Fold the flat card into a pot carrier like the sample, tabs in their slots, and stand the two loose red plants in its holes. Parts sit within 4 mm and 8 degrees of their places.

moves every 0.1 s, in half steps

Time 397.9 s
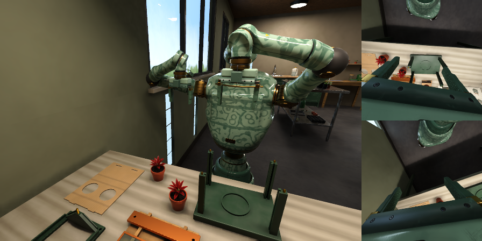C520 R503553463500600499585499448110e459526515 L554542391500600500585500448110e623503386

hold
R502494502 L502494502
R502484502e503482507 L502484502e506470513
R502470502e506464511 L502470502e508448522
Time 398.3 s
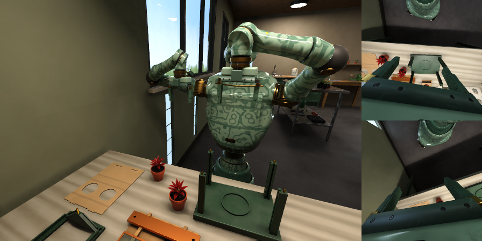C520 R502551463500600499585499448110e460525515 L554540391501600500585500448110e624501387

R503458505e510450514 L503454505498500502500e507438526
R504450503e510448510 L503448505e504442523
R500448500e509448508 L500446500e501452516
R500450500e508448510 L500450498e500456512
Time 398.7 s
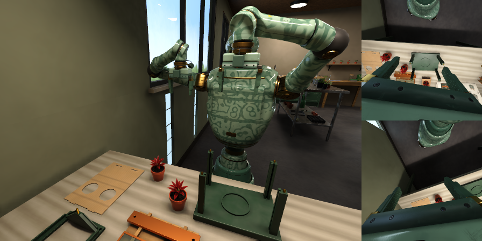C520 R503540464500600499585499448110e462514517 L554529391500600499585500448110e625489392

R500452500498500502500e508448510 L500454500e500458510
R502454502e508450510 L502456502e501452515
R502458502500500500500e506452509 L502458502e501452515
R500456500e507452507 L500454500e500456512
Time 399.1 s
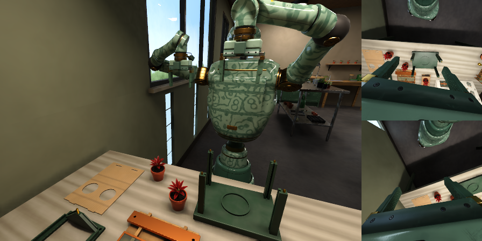C520 R503532464500600498585499448110e463503519 L554520392500600499585500448110e625479395

R500458498e507452507 L498456500e498456512
R500458500e507454507 L500458500e500456512
R500458500e507454505 L502460500e500458510
R500460500e505456505 L500460500e498460508
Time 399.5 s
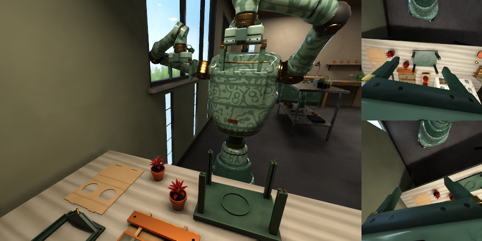C520 R503522463500600499585499448110e465493521 L554510392500600499585500448110e625469398

R500462500e505454505 L500462498e498456510
R500466500e505456507 L500466498e500456510
R500476500e503468505 L500478500e499468506
R500490500500500500500e502484500
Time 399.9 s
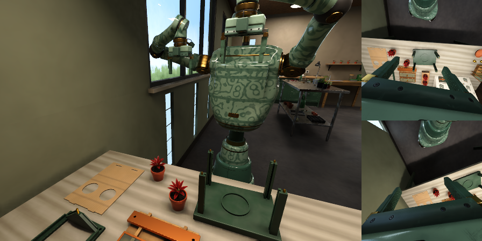C520 R503516463500600499585499448110e466484522 L554504391500600499585499448110e624461399

hold
hold
hold
hold
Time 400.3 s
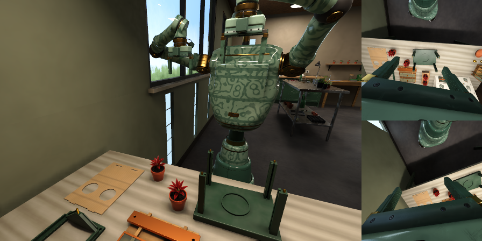C520 R502516463500600499585500448110e466484522 L554505391500600499585500448110e625461399

R530514461493516474460 L477544483496524509460
R556528419485534450460 L454590465490546520460
R565530405487542438460 L442614452487556526460
R564518413492544437478 L442612454486558528460
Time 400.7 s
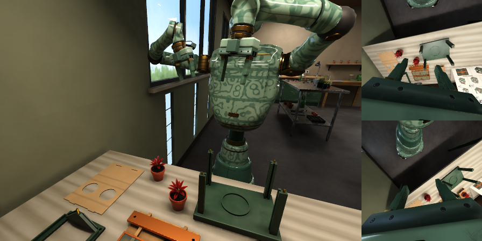C520 R513521448532594488566469431057e464493516 L544523384485599495564506423056e624474392

R562506424496546438500 L444610461486558528460
R558496430498546438500 L446608463484558528460
R550488430502544437500 L444610463484558528500
R542484431506544436500 L444612461486556528500
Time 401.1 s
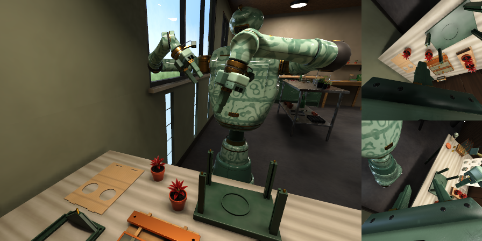C520 R523520435560576475528450418056e464506510 L534543377467594496530507405000e623499386

R533480433510544437500 L444612461486556530500
R525474436514542438500 L450602466486554528500
R518472438516540436500 L469564480488534518500
R508472438516540436500 L489524492
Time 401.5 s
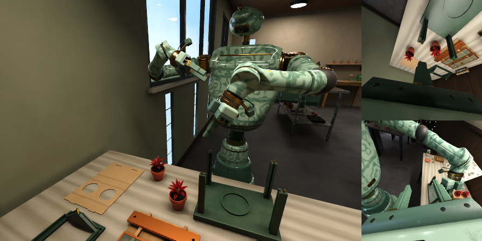C520 R529516420579547460480458412056e466517507 L524563371451587503495501400000e620518388

R500472439518540436500e509544498
R491474439520538437500
R481478439523536435500
R475482440525534436500
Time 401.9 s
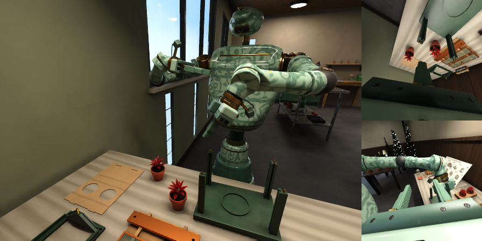C520 R526510406579513440440495420056e468526506 L524563370451587503494500400000e621518388

R466486443525534436500
R460488443525534436500
R451496446525532436500
R447502447523532435500
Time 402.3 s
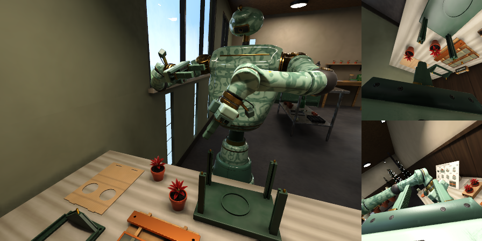C520 R517509394564491424432539438056e471534505 L524563370450587503494500400000e621518387

R440510450523532435500
R436518453523532433500
R429528456523532435500
R424536459521534435500
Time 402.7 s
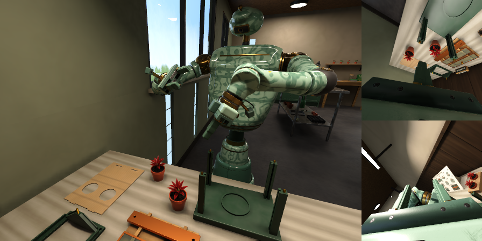C520 R504512385542481411446573459056e474540504 L524563370450587503494500400000e621518387

R417548466520536437500
R410560472522540439500
R399576483524544441500
R391590493525548446500
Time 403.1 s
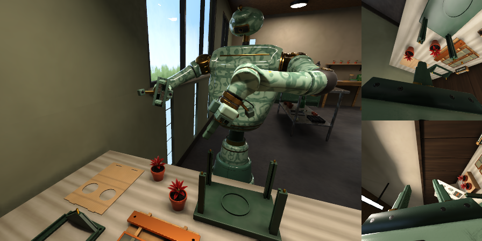C520 R482527379501486401482597486056e474541505 L524563370450587503494500400000e621518387

R388606509528550450500
R387618525533552457500
R394626541536554462500
R408624554539554467500
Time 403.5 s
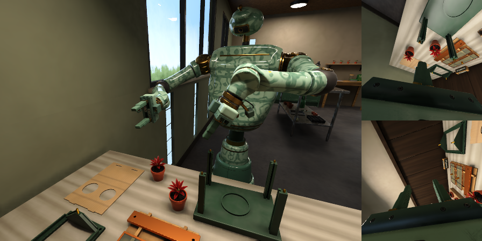C520 R459552385464513408512599509056e473541508 L524563370450587503494500400000e621518387

R445604554542552463500
R487576546543548459500
R533548531542546453500 L502500500
R564524516538544450500
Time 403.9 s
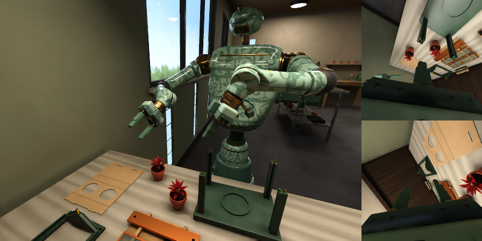C520 R459567393447552433549583526056e475541503 L524563371451587503494500400000e621519387

R586504508537542448500
R595494506535542446500
R601490503533542445500
R606488502533540445500e560480402
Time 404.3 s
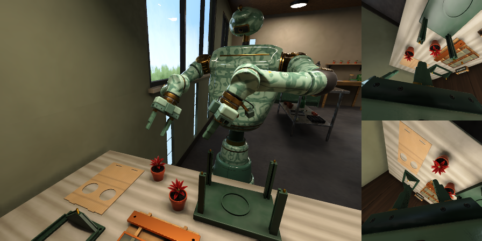C520 R479567394459584464584550522056e485542484 L524563370451587503494500400000e621519387

R606486502535540448500e559468407
R606484502535542448500e555458417
R607484502533542445500
R602482501530538449500
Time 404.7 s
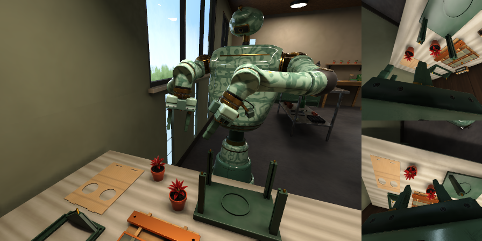C520 R502564394490599494600510501056e496535467 L524563370451587503494500400000e621519387

R565486502521524467500e516456469
hold
R502498502500502498500
hold
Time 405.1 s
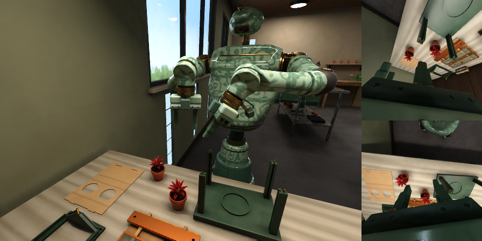C520 R507563394500600500600500494056e498529463 L524563370450587503494500400000e621519388

hold
hold
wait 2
L500496502
hold
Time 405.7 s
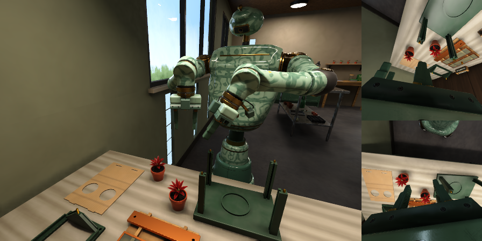C520 R507563394500600500600500494056e498529463 L524563370451587503494500400000e621518387

hold
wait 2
B502500499
B504500498
B505500496
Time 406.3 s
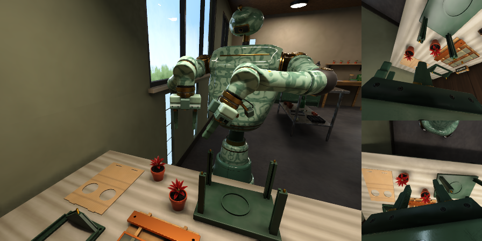C520 R507563394500600500600501494056e497529463 L524563370450587503494500400000e620518387

L500500500 B507499495
B509499494
B511499493
B513500491
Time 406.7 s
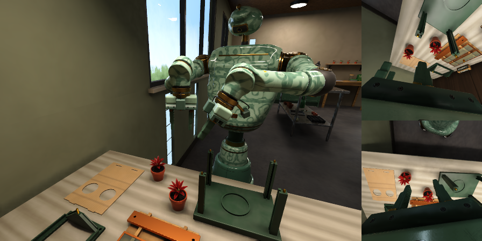C520 R503563393500600500600500492056e495529462 L520563369451587503493500400000e616518383

B514499490
B516499490
B517499489
B519499488
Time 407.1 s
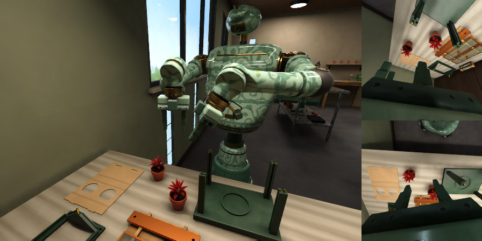C520 R495563390500600500599500489056e490529459 L511563366451587505489500401000e608518377

B520499487
B521499486
B521498485
B522498485
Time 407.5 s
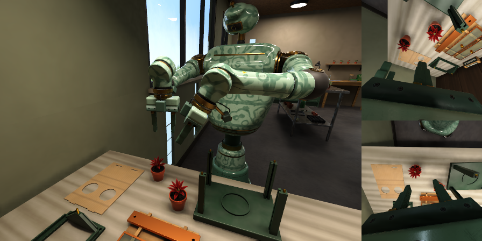C520 R486563387500600500599500485056e483529457 L500563362451587507485500401000e598518370

B523498485
B525499484
B525499483
B525498483
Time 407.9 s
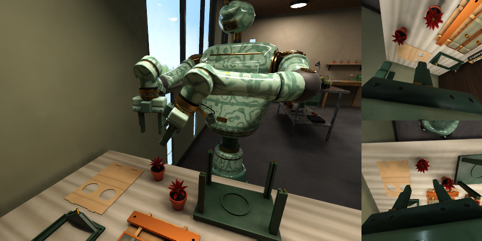C520 R474563384500600500598500480056e475529454 L488563358451587510480500402000e586518362

B525498484
B525498484
B525498483
B525498483
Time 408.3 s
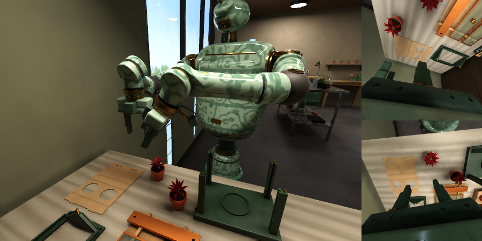C520 R462563382500600500597500475056e466529451 L474563356452587512476500403000e572518354

B524499484
B524499484
B523498485
B522498485
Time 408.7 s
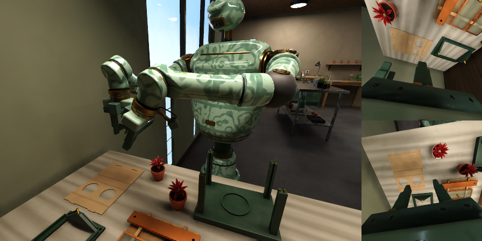C520 R452563381500600500596500471056e458529449 L463563353452587514471500404000e559518347

B521499486
B521499486
B520499487
B518499488
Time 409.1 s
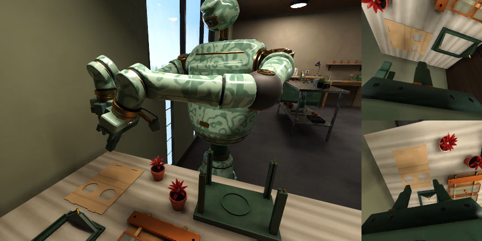C520 R441563379500600500594500467056e451529448 L450563352453587516467500406000e548518341

B516499489
B515499490
B513499491
B512499493
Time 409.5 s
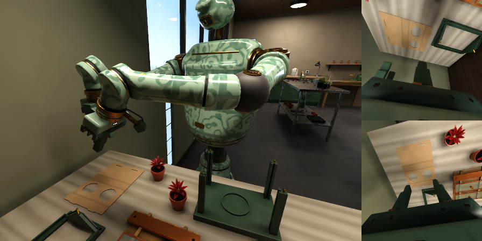C520 R433563379500600500593500464056e446529447 L442563351454587518464500407000e539518338

B510499494
B508500494
B506500495
B505500497
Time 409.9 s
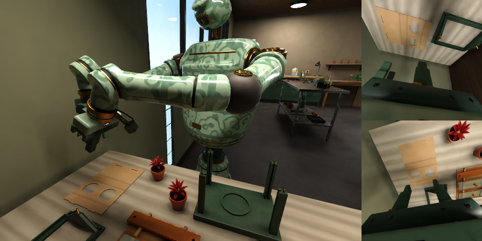C520 R429563379500600500593500462056e443529447 L438563351454587518463500407000e535518336

hold
hold
hold
R499532496 L504540499
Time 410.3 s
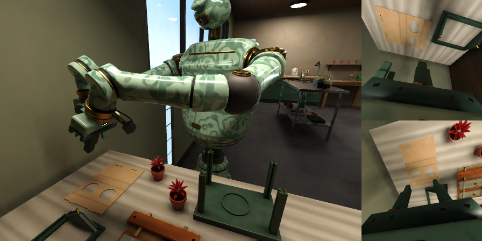C520 R429563378500600500593500462056e442529446 L437563350454587518462500407000e534518335

R494568487 L503578496
R491584482 L501566496
R493582482
R495580485
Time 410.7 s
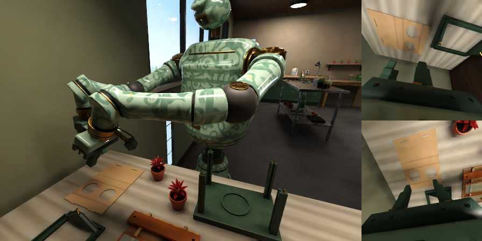C520 R427579375500600501593500462056e448536444 L437574350454587519462500407000e534525337

R493580484498500502500
R491582482
R493580482 L502500500
R493574482
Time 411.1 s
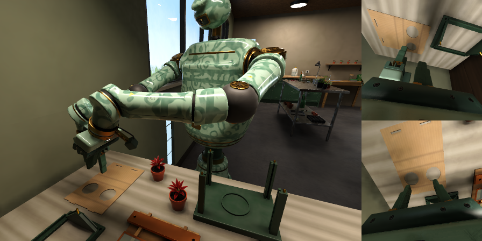C520 R426595372500600501592500462056e453537438 L437574350454587518462500407000e534524337

R493568484
R494548491
R496522497
hold
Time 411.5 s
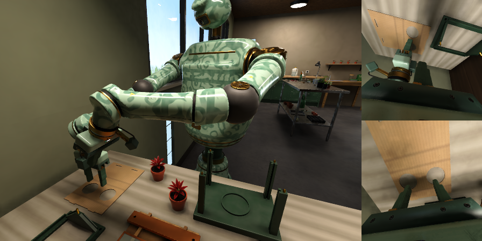C520 R425607370500600501593500462056e461531429 L438574350454587519462500407000e534524337

hold
hold
hold
hold
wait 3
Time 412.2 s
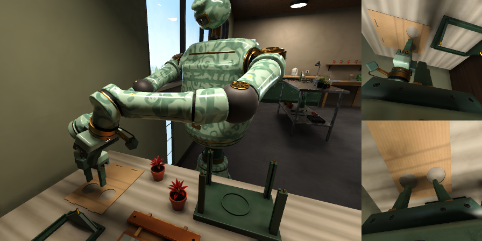C520 R424607370500600500593500462056e461531429 L437574350454587519462500407000e534524337

R500498500 L500498502
hold
B501500501
R500500502e505494495 L500500502
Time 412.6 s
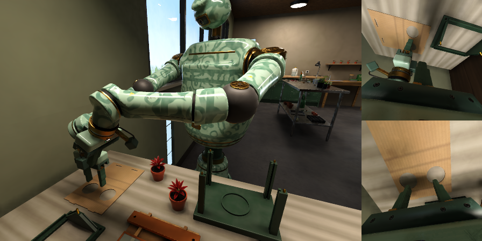C520 R424607370500600500593500462056e461531428 L437574350454587518463500407000e534524337

Re505492495 L500500502500502500500
Re508486489 B500500501
R499498504 L501498504
B500499502
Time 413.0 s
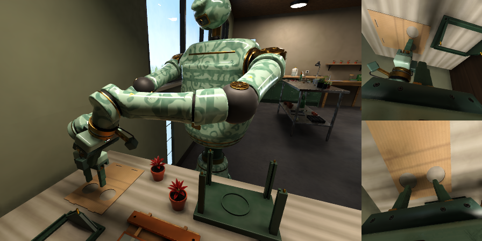C520 R424607370500600500593500463056e463528426 L437574350454587519462500408000e534525337

R499498504500502500500
L500500502
L499498504 B501500501
hold
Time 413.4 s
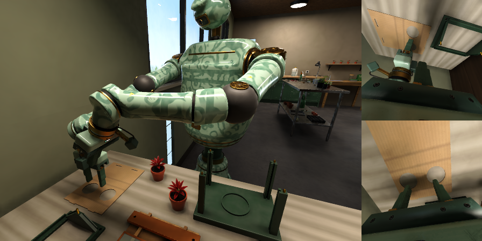C520 R424607369500600500593500462056e464526424 L437574350454587519462500407000e534525337

hold
R500500502
hold
hold
hold
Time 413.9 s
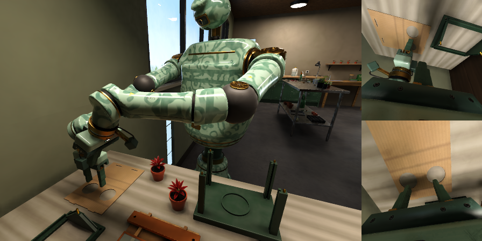C520 R424607369500600500593500462056e464526424 L437574350454587519462500407000e534525337

B500500501
B503499507
B508499516
B511498523
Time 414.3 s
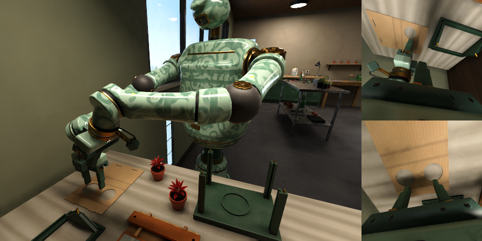C520 R425607366500600500593500464056e463526421 L438574347454587517464500407000e535525336

B511498523
B508498516
hold
hold
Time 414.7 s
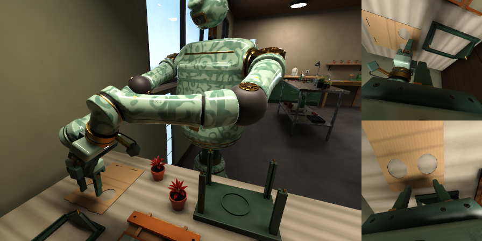C520 R426607359500600500595500469056e462526416 L440574340453587515469500405000e538525333

hold
hold
hold
R502500500
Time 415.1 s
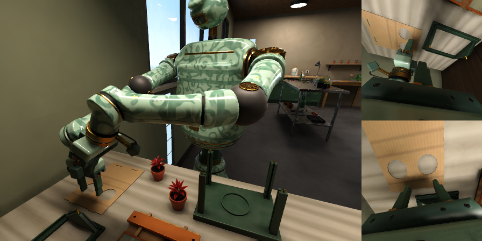C520 R426608359500600500595500469056e462526416 L440574340453587515469500405000e538525334

R510502500500498498500
R523506498501496494500
R533512496502494492500e493534515
R539514497502492492500e492546523
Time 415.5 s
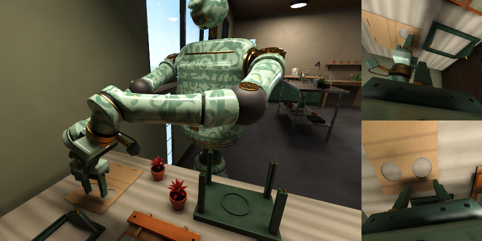C520 R430609358503600501596497471056e461530417 L440574340453587515469500405000e538525334

R535508501500494492500e492556529
R521502508e494560533
R502498519498502500500e493564537
R486494528499506504500e496562540
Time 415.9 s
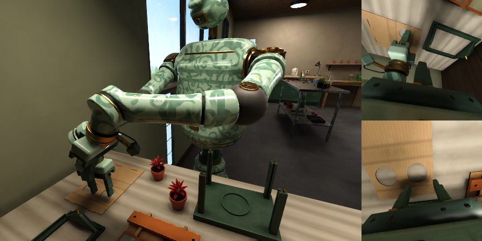C520 R434610359507600501596494473056e460542425 L440574340453587515469500405000e538524334

R470490537499510506500e501556539
R463490542499514506500e503548535
R463490542500514508500e504538531
R471494535501510506500e502526523
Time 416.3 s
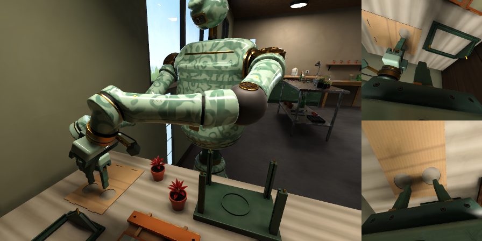C520 R426608369501600500593499464056e460553432 L440574340453587515469500405000e538525334

R484496521501506504500
hold
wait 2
R500498500
hold
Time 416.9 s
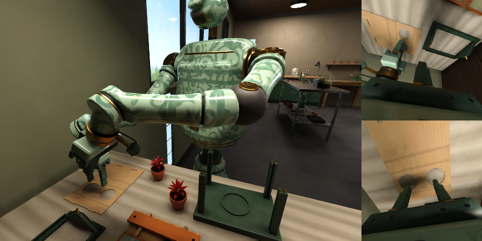C520 R425608371500600500593500462056e460555434 L440574340453587515469500405000e538525334

hold
R502498502
hold
hold
R500502500
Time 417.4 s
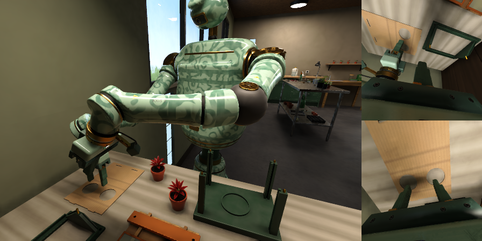C520 R425607371500600500593500462056e460555434 L440574340453587515469500405000e538525334

R498524498
R498544498
R498546500
R500534500
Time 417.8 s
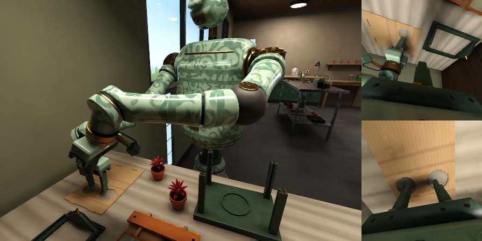C520 R425615370500600500593500462056e459553434 L440574340453587515469500405000e538525334

R500522500
R502514500
R502508500
hold
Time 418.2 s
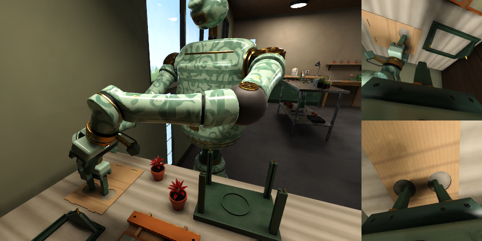C520 R425618370500600500593500462056e459553433 L440574340453587515469500405000e538524334

hold
hold
R500500500500500500465 L498508512500502500500
R500498500 L493518523500504500500
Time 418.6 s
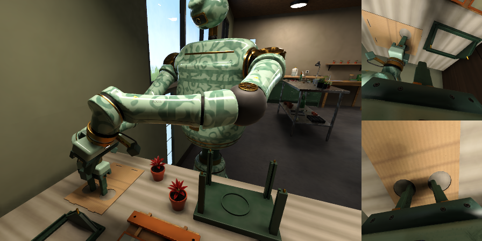C520 R425618370500600500593500462046e459553433 L440575341453587516468500405000e538525334

L493524527500506500500
R504498503 L493522527500506500500
R506498511 L494522529500506502500
R508498520 L495528527500504502500
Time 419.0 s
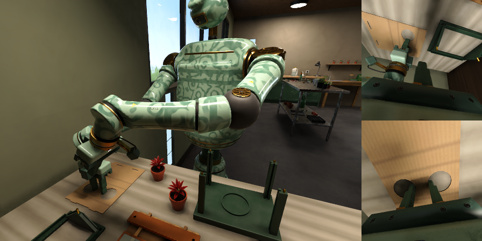C520 R425618371500600500593500462034e460554434 L438581347453587518464500407000e536528336

R512498525 L495546524500504500500
R512498525 L495564517
R509500526 L498576508
R510500524 L502582502
